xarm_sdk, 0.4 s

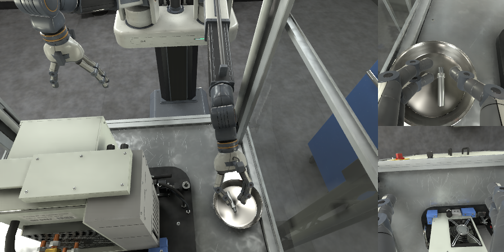R 587 -312 255, 0 0 -100, 0 100 0, 126, tips 0 -75 146, 12 74 147, -12 74 147. L 914 130 70, 74 10 -66, 14 -99 0, 22, tips 0 21 145, 12 -19 147, -12 -17 146. Camera 1120 -29 746, -58 5 -82, 8 100 1
right.set_servo_cartesian([587.3, -311.7, 255.4, 179.9, 0.0, 180.0])
right.set_gripper_position(850)
right.move_thumb(0.0, -74.9, 145.6)
right.move_index(11.5, 73.6, 146.7)
right.move_middle(-11.5, 73.6, 146.7)
left.set_servo_cartesian([914.3, 130.4, 70.4, -179.7, -48.6, 7.6])
left.set_gripper_position(148)
left.move_thumb(0.0, 20.7, 145.1)
left.move_index(11.5, -19.2, 147.3)
left.move_middle(-11.5, -17.5, 146.4)

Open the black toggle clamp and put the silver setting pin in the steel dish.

left.set_servo_cartesian([888.4, 114.4, 138.7, -179.7, -48.6, 7.6])
left.set_gripper_position(368)
left.move_thumb(0.0, 36.6, 145.2)
left.move_index(11.5, -35.2, 146.7)
left.move_middle(-11.5, -35.5, 146.4)
